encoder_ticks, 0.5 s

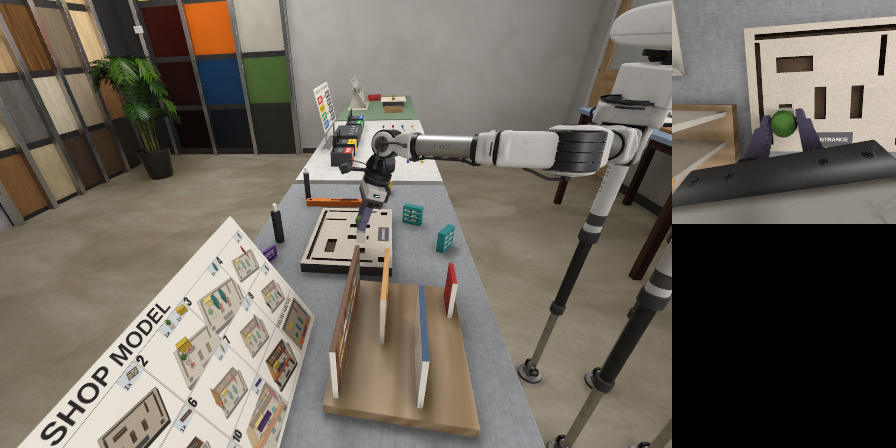R joints -54 100 96 82 91 71 -41, 881 144 123, 30 6 -95, 19 -98 0, 32. Torso joints 669. Base. Camera 811 899 549, 16 -86 -49, -99 -16 -5
1438,3188,3144,2980,3079,2861,1586,32,669,0,0,2048

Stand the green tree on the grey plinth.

1444,3169,3164,2972,3101,2842,1573,28,669,0,0,2048
